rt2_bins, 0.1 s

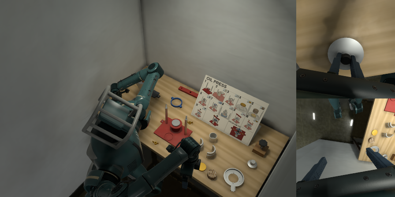R 406 -91 1203, 0 0 -100, 0 100 0, 110. L -179 455 806, 0 0 -100, 67 -74 0, 25. Base. Camera 476 -641 2307, -24 62 -75, 95 30 -6

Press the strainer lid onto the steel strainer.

0 128 128 128 128 128 128 0 128 128 134 128 128 128 255 128 128 128
